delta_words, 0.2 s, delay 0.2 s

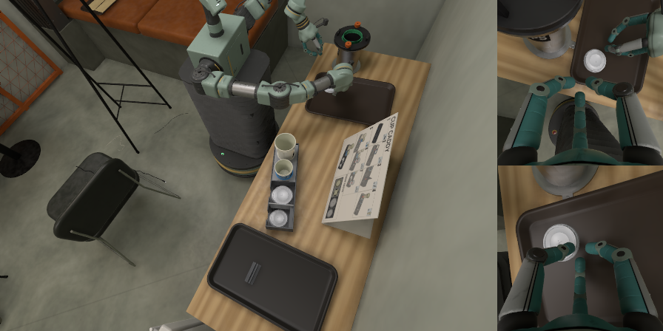R 301 1081 954, 15 85 50, 45 39 -80, 20, tips 0 -18 146, 16 9 146, -15 9 146. L 203 968 1091, 47 85 -22, 29 -39 -87, 20, tips 0 18 147, 15 -9 147, -15 -9 146. Base. Camera 1130, -13 89 44, 99 15 0

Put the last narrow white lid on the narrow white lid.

R down 1 tipaway 0 close 1t500500500i500500500m500500500 L right 35 down 75 near 28 cw 1 open 1t500500499i500500500m499500500 B500500500
